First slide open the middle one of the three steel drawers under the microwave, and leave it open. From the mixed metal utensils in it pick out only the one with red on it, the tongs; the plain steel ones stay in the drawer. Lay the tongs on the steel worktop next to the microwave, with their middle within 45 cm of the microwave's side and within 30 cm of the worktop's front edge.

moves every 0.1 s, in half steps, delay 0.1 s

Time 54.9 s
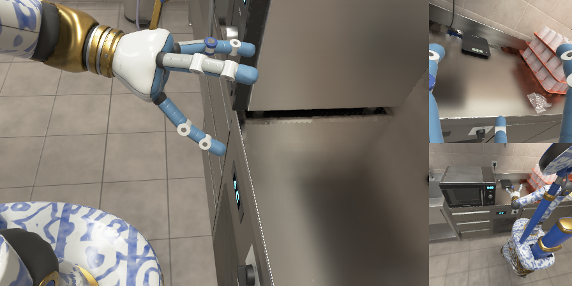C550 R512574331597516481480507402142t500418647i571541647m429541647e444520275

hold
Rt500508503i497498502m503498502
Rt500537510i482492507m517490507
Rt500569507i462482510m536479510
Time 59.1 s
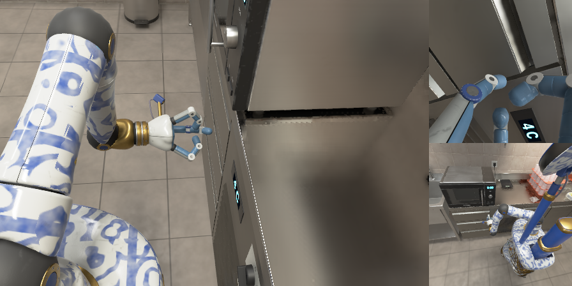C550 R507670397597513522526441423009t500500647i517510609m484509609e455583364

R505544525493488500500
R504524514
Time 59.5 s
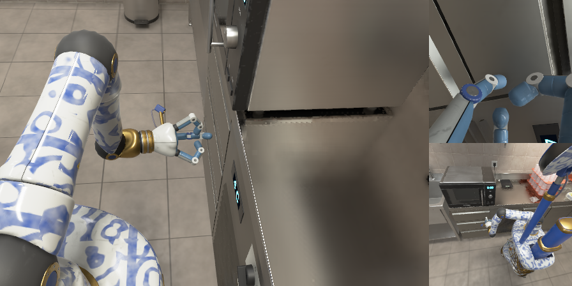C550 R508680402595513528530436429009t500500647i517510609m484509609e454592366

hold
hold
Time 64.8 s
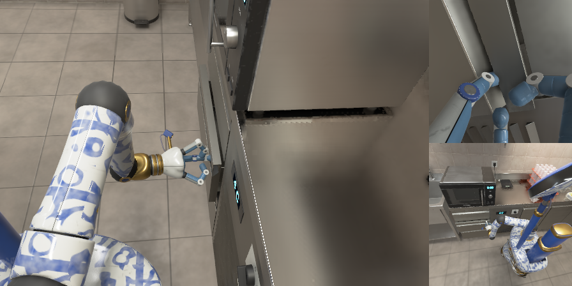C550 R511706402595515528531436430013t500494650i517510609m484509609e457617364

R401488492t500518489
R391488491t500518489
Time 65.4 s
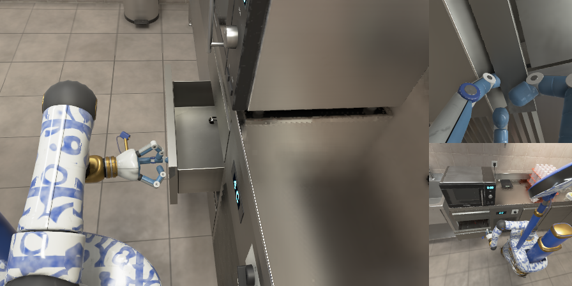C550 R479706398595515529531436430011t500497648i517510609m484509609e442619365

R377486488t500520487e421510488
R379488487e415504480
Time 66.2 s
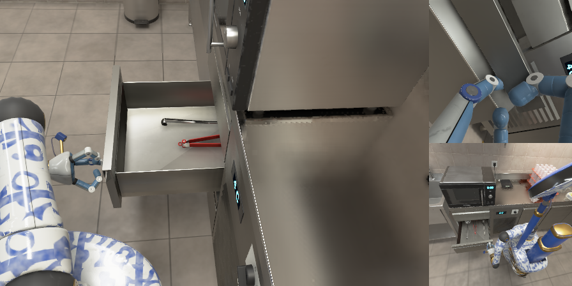C550 R437707394595515529532454417011t500503645i517510609m484509609e416626360

R447504492538506510500e493538500
R455504494538504513500t500512491e496530500
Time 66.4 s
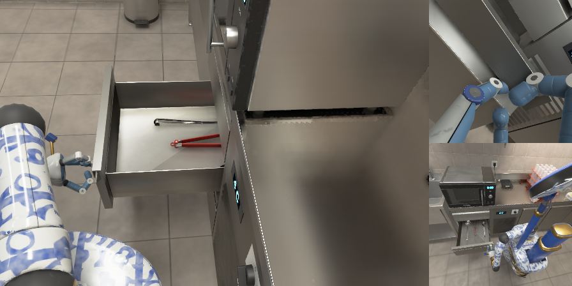C550 R431708393595514529532467411016t500510640i517510609m484509609e415631360

R462502494533506518500t500507494e503512501
R467498496528506525500e504494502
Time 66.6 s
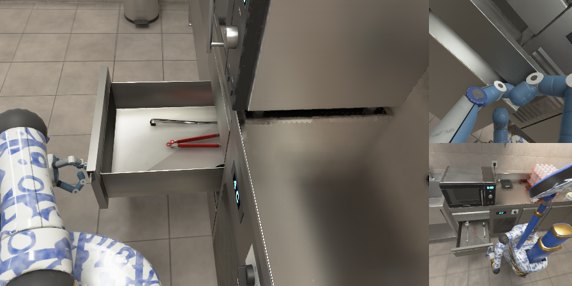C550 R427709392595515529531481407021t500517635i517510609m484509609e415634360

R470500496520506530500t500491508e502470499
R468494497511504535500t500487511e497446495
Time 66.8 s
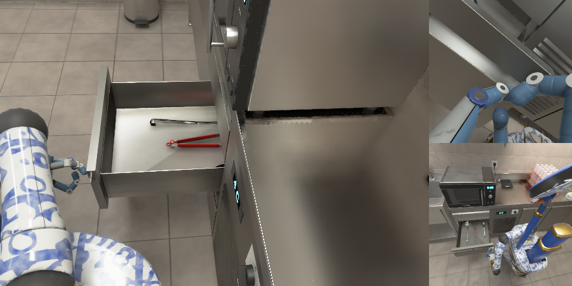C550 R423709392593522528530493405021t500518634i517510609m484509609e415634360

R468494497500502537500t500487510e500434493
R470494496491502537500t500489506e508434493
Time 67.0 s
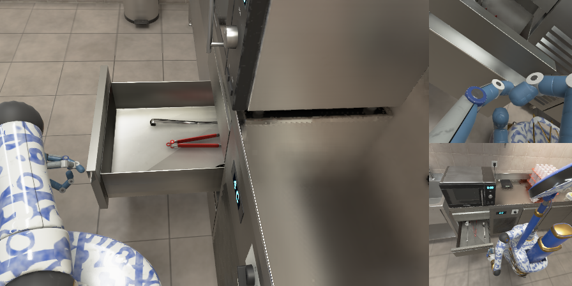C550 R420709392590532528530500404015t500509642i517510609m484509609e415629360

R477494497491500533500
R485496497492500526500
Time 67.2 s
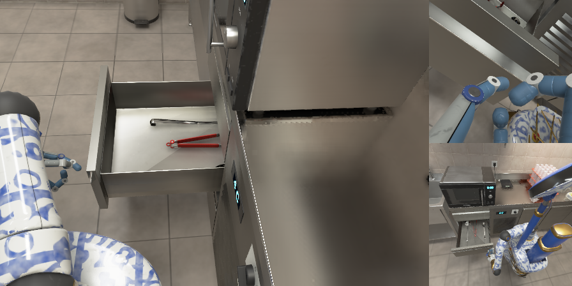C550 R417709391586545526529500404011t500503645i517510609m484509609e415622359

R493496500495500515500
hold
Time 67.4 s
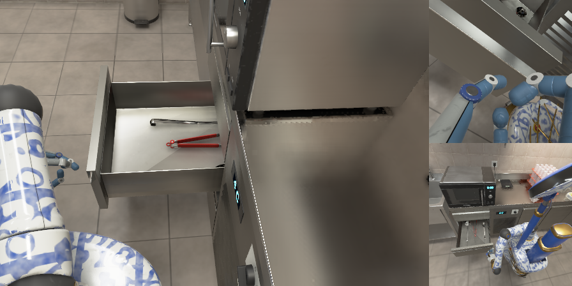C550 R415709391582552525529500404010t500501646i517510609m484509609e418618359

hold
hold
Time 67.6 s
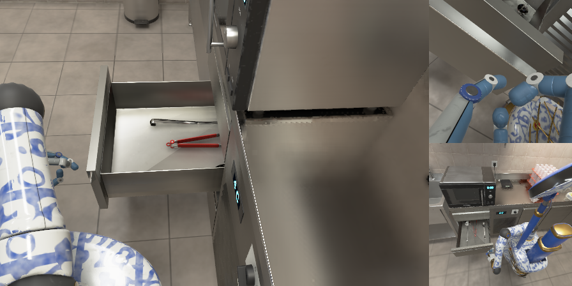C550 R415709391581553525529500404010t500500646i517510609m484509609e419617359

Rt500494501i493496503m507496503
Rt500487503
Rt500487503i493496503m507496502
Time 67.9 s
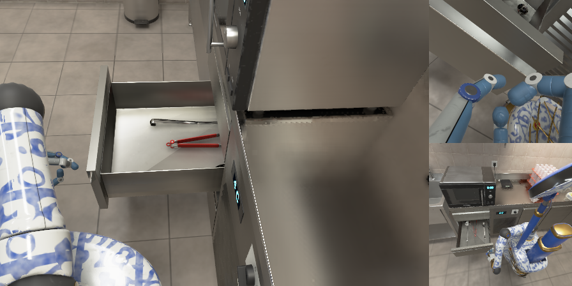C550 R415709391581553525529500404007t500498647i514508610m486508611e419617359

Rt500487502i493496502m507496502
Rt500477505i493496502m507496502
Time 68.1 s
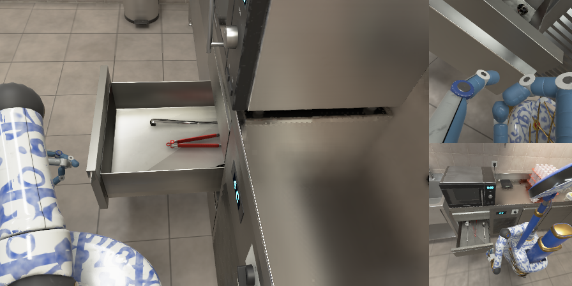C550 R415709391581553525529500404007t500490649i511506612m490506612e419617359

Rt500477505i493496501m507496501
Rt500476503i492496501m508496501
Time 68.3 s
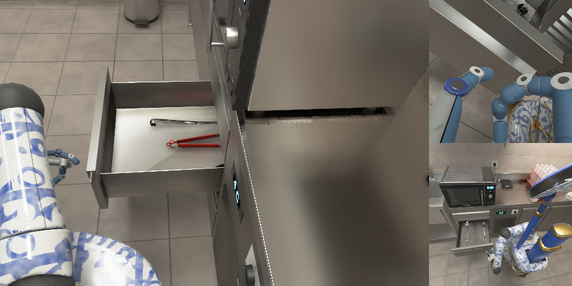C550 R415709391581553525529500404012t500476652i509504616m492503615e419617359

Rt500479500i492497501m508497501
Rt500481499i491497501m509497501
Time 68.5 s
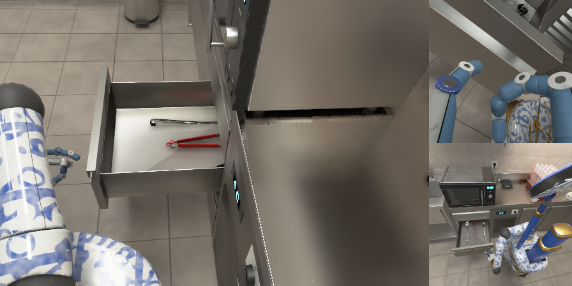C550 R415709391581553525529500404020t500461654i508502619m493502618e419617359

Rt500480498i491498501m509498501
Rt500481497i491498501m509498501
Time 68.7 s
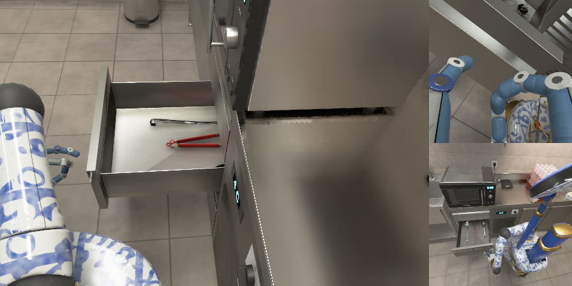C550 R415709391581553525529500404027t500449653i508501623m493500622e419617359

Rt500483496i491498501m509498501
R500496500t500484495i491498501m509498500
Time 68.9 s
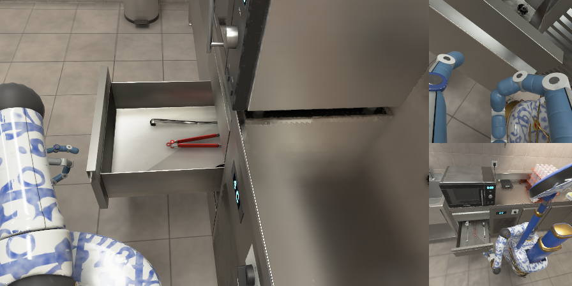C550 R415709391581553525529500404034t500437651i507500627m494500626e419617359

R500484500499500505500i491498500m509498500
R502466499497500511500i491498500m509498500
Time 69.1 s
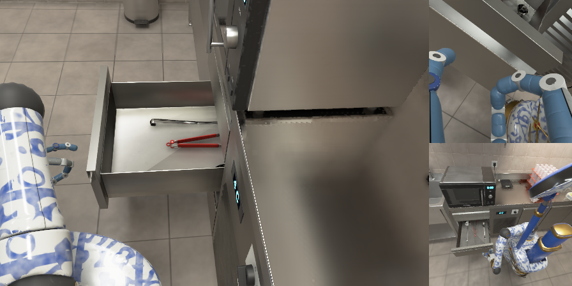C550 R415708391581553525529500404040t500428648i506500630m495499630e419617359

R504444500495500519500t500499499i491499501m508499501
R507426505492500523500t500500499i492500501m506500502
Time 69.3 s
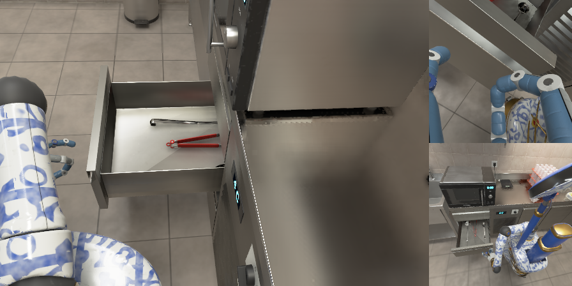C550 R415704391578557524529500404042t500424647i506500633m495499633e421613359

R519420521494502522500i494500502m505501502
R532424539496504516500t500501500i496501503m504502503
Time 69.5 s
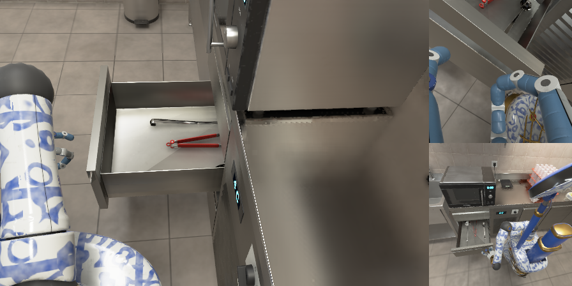C550 R416696392573565523530500405042t500425647i506500637m494499636e427604358

R553440555499506510500i497502503m503502503
R569460564501508506500t500499500i498502503m502502503
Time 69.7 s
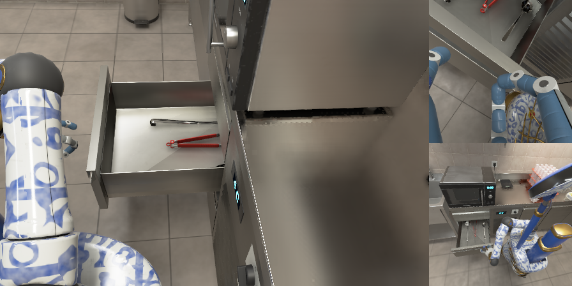C550 R420689397570569521528501404042t500425647i506501640m494501639e434597356

R582480566502508503500t500498500i500502504m500502504e558494504
R587494563501506502500i501502504m499502504
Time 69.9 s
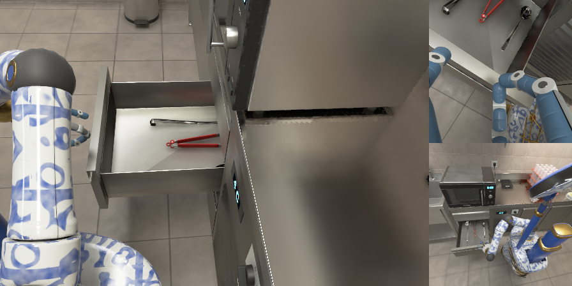C550 R425686402569570520526502403043t500425647i507502642m494502641e439595355

R591508558501504502500t500497500i502502503m498503504
R594518554502504503500t500497500
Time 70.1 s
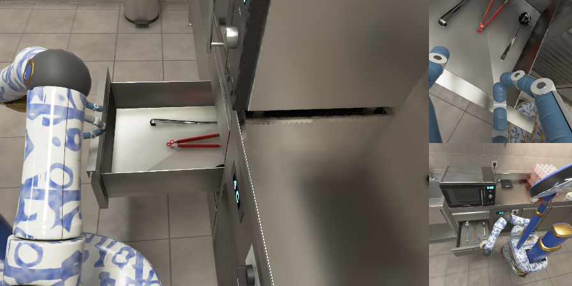C550 R436685410569571518523502403046t500424647i508504646m492503645e445595356

R596526551
R594530547501502502500t500498500
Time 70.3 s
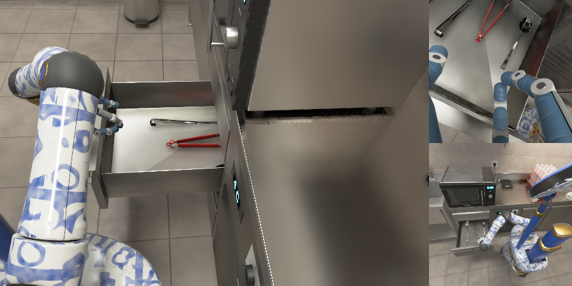C550 R446688416568571517521503402050t500421647i509505646m491505647e450596357

R592534544501502502500
R593540541502502503500e549532509
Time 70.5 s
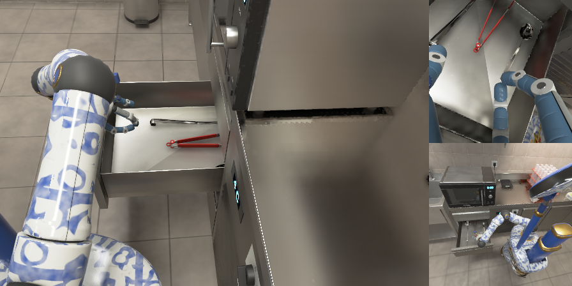C550 R456691420568572516520503402051t500420647i509505646m491505647e454598358

R594542538504502502500
R594544536504502502500
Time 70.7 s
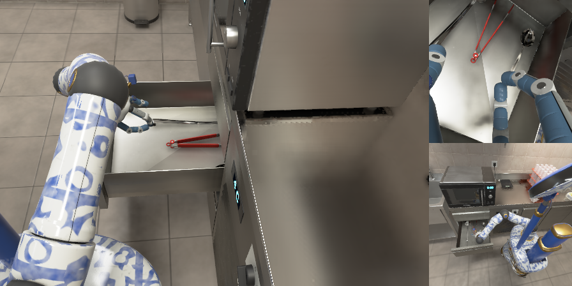C550 R466696425567573515519503402051t500420647i509505646m491505647e459602359

R592546535504500502500
R592548532504500502500
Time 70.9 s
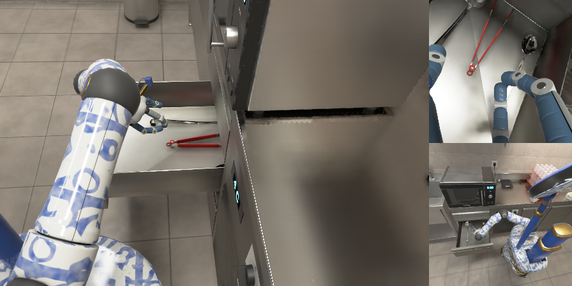C550 R475700428567573515518504402051t500420647i509505646m491505647e463606360

R593548529504500502500
R592548528504500502500
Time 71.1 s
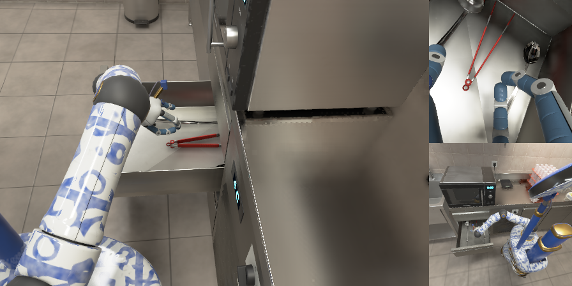C550 R485705432566573516517505402051t500420647i509505646m491505647e467610360

R585544523505500501500e539544500
R571540519
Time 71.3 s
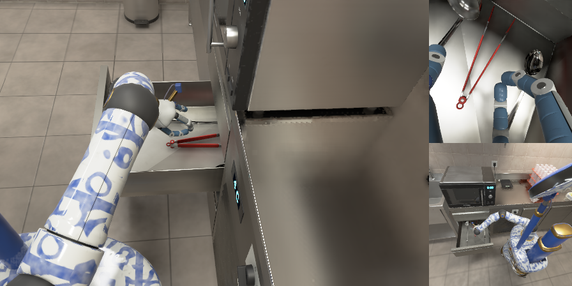C550 R495710435566574516517506402051t500420647i509505646m491505647e471614361

R554530513504498502500
R536520510
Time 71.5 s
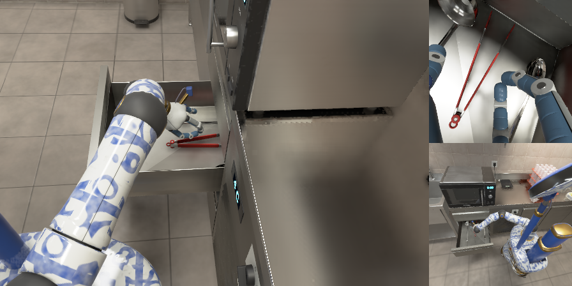C550 R502714436565574517517507402051t500420647i509505646m491505647e474619361

R519508505
R505504501502500499500
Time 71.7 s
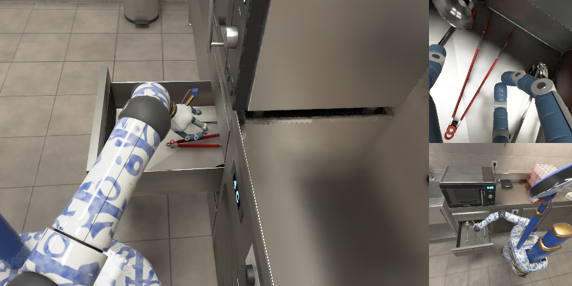C550 R504715437565574517517508402051t500420647i509505646m491505647e476621361

hold
hold
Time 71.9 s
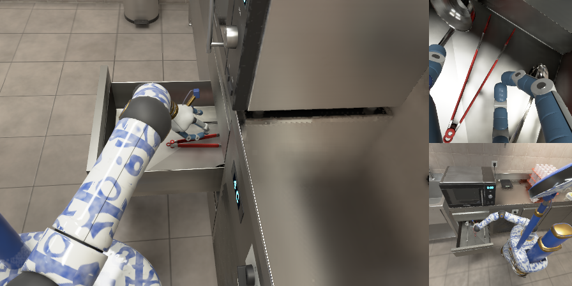C550 R505716437565574518517508402051t500420647i509505646m491505647e476622361

R505512501
R514528504
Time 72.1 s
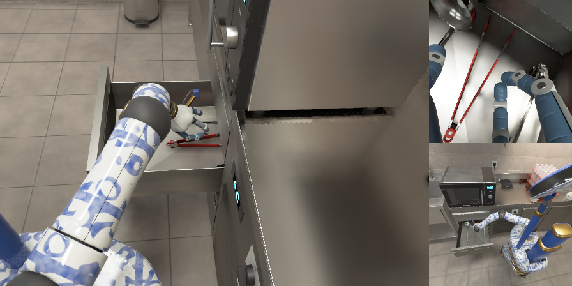C550 R505716437565574518517509402051t500420647i509505646m491505647e476622361

R523546503
R527554503500498500500
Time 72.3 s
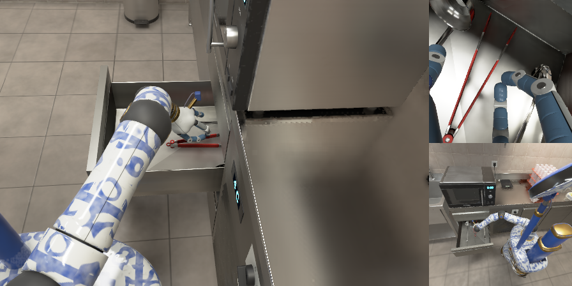C550 R507720438565574518517509402051t500420647i509505646m491505647e476624361

R523554503
R515548503
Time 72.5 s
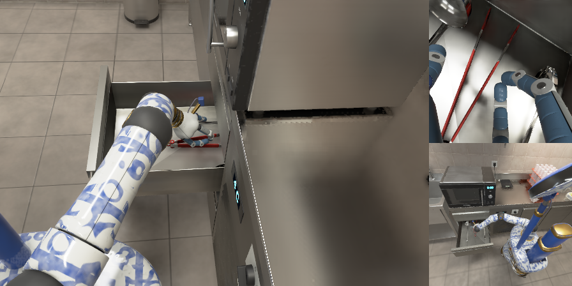C550 R510726438565574518517508402051t500420647i509505646m491505647e477629362

R508544502
R503542501
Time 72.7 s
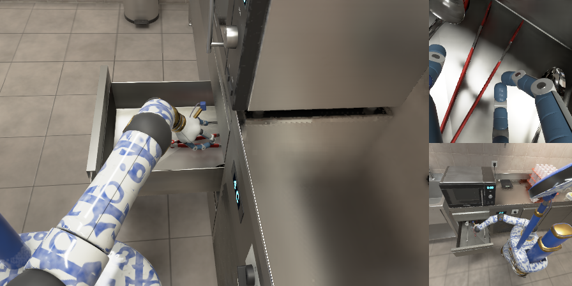C550 R511731438565574518518508402051t500420647i509505646m491505647e476634362

R500538500
R500530500
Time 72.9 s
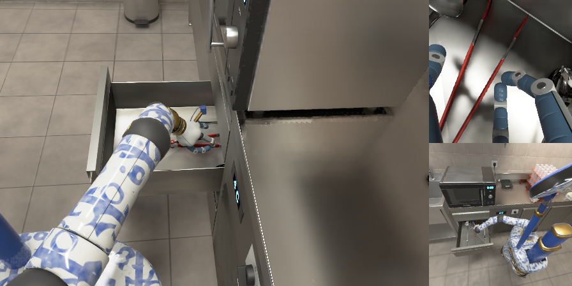C550 R511735438565574518518508402051t500420647i509505646m491505647e476638362

R500518500
hold
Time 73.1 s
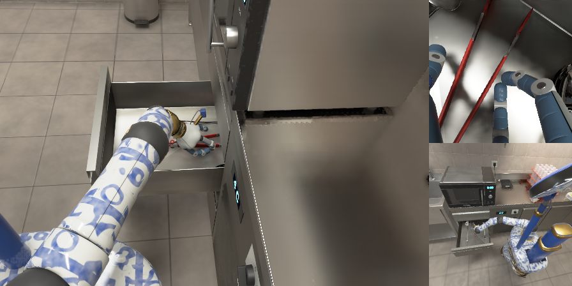C550 R511738438565574518518508402050t500420647i509505646m492505646e475641362

hold
Rm497500501
Rt500510500i495497498m498499501
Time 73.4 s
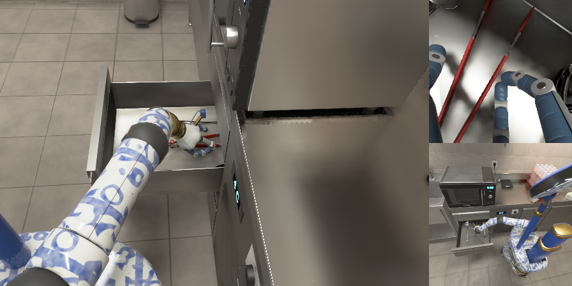C550 R511738438565574518518508402050t500420647i509505646m493505646e474642362

Rt500520504m499499501
Rt500532505m500499501
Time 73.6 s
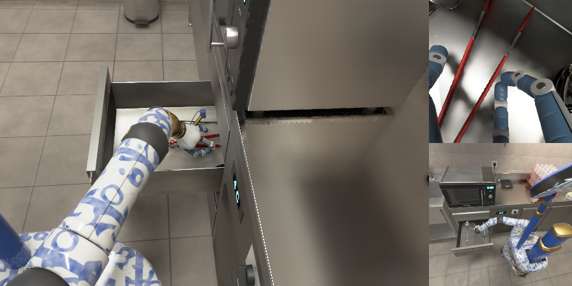C550 R511738438565574518518508402045t500425647i507504646m493505646e475642362

Rt500533501
Rt500536497m504497497
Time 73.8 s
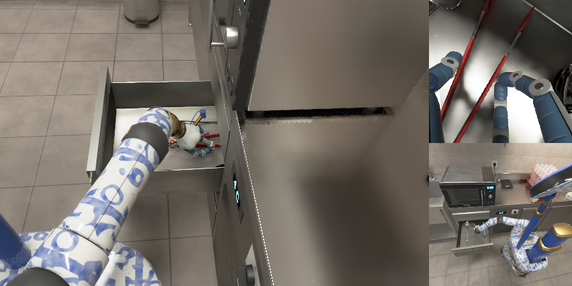C550 R511738438565574518518508402035t500438650i507503646m493504646e475642362

Rt500535493i496498498m506496494
Rt500533489i494497496m506495494
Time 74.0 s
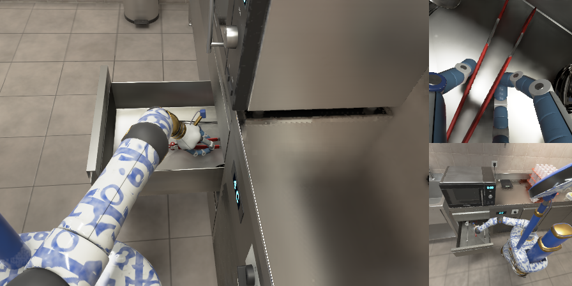C550 R511738438565574518518509402023t500457650i506504646m493504647e475642363

Rt500531485m508494493
Rt500527486i496498498m509493493
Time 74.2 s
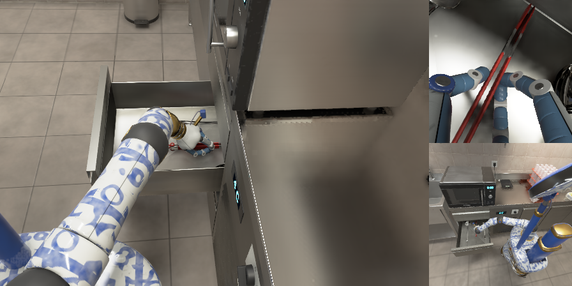C550 R511738438565574518518508402007t500479645i506503645m494503644e475642362

Rt500522488i497498498m511492492
Ri495493497m511488492
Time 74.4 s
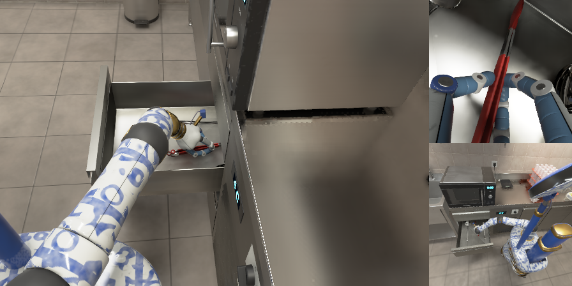C550 R511738438565574518518509402006t500485642i507507646m495507645e475642363

Ri492488494m508484493
Ri490483491m506481493
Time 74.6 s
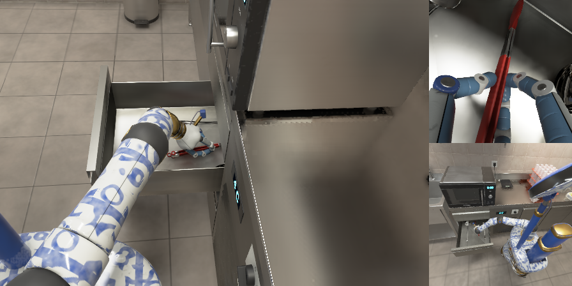C550 R511738438565574518518509402006t500486642i507508647m495508645e475642363

R500496500i490481490
R498482501i491479489m507480491
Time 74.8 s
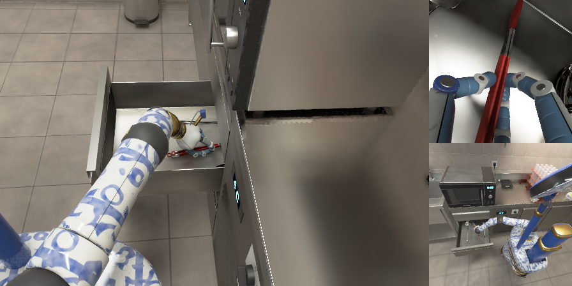C550 R511738438565574518518508402006t500485643i507507646m495507646e475642362

R495464499i491480488m508480490e513466499
R482444497
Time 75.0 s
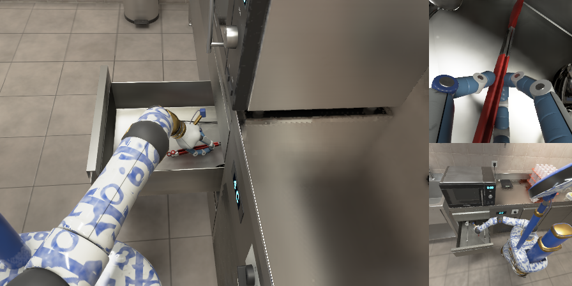C550 R511737438565574518518508402005t500484643i507505646m495506646e475641363

R465436495
R434440494
